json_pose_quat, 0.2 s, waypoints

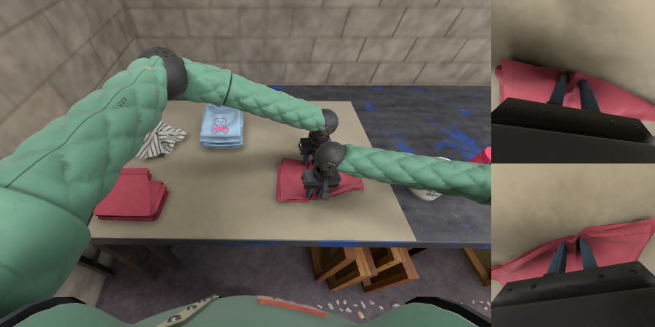R 530 -249 840, 0 0 -100, -6 100 0, 26. L 676 -261 841, 0 0 -100, 6 -100 0, 26. Base. Head 0 52. Camera 138 -6 1521, 62 0 -79, 0 -100 0
{"right": {"position": [0.530, -0.249, 0.840], "rotation": [0.000, -0.030, 1.000, -0.002], "gripper": 0.026}, "left": {"position": [0.676, -0.261, 0.841], "rotation": [0.000, -0.999, -0.032, 0.001], "gripper": 0.026}, "base": [0.000, 0.000, 0.000], "head": [-0.001, 0.899]}

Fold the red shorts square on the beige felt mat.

{"right": {"position": [0.530, -0.249, 0.838], "rotation": [-0.001, -0.030, 1.000, -0.003], "gripper": 0.025}, "left": {"position": [0.676, -0.261, 0.838], "rotation": [0.001, -1.000, -0.031, 0.000]}}
